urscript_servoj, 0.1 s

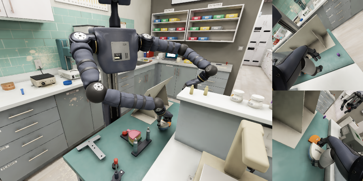R joints 55 6 -95 73 84 -43 -44, 400 138 41, 0 0 -100, -23 97 0, 50, tips 15 14 124, 24 79 125, 7 79 126, -10 41 57, -21 41 52. L joints 59 72 -78 88 106 -100 -140, 361 440 170, 0 -1 -100, 90 44 0, 23, tips 15 -28 124, 24 -66 126, 6 -66 125, -10 -40 66, -21 -39 59. Torso joints 904. Base. Camera 867 -377 566, -77 51 -39, 55 84 1
servoj([0.9634, 0.1025, -1.6562, 1.2818, 1.4612, -0.7488, -0.7593]) # right
rq_move(122) # right
set_thumb([0.015, 0.014, 0.124]) # right
set_index([0.024, 0.079, 0.125]) # right
set_middle([0.007, 0.079, 0.126]) # right
set_ring([-0.010, 0.041, 0.057]) # right
set_little([-0.021, 0.041, 0.052]) # right
servoj([1.0283, 1.2651, -1.3696, 1.5327, 1.8422, -1.7417, -2.4503]) # left
rq_move(193) # left
set_thumb([0.015, -0.028, 0.124]) # left
set_index([0.024, -0.066, 0.126]) # left
set_middle([0.006, -0.066, 0.125]) # left
set_ring([-0.010, -0.040, 0.066]) # left
set_little([-0.021, -0.039, 0.059]) # left
set_torso([0.904])
set_base([0.000, 0.000, 0.0000])

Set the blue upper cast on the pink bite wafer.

servoj([1.0287, 0.1462, -1.6746, 1.4085, 1.3905, -0.7377, -0.5548]) # right
rq_move(161) # right
set_thumb([0.017, 0.035, 0.120]) # right
set_index([0.023, 0.069, 0.124]) # right
set_middle([0.006, 0.069, 0.123]) # right
servoj([1.0274, 1.2655, -1.3701, 1.5347, 1.8418, -1.7398, -2.4491]) # left
set_ring([-0.010, -0.041, 0.066]) # left
